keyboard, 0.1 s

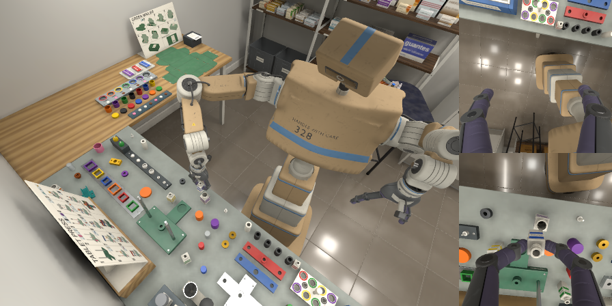R -96 928 513, 0 100 0, 83 0 -56, 21, tips 0 -18 146, 0 19 146. L 506 686 299, 0 100 0, -89 0 45, 126, tips 0 75 146, 0 -74 147. Base. Camera 1081, 3 80 60, 100 -4 0

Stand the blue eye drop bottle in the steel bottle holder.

R> x15 B 7 -30 0.7
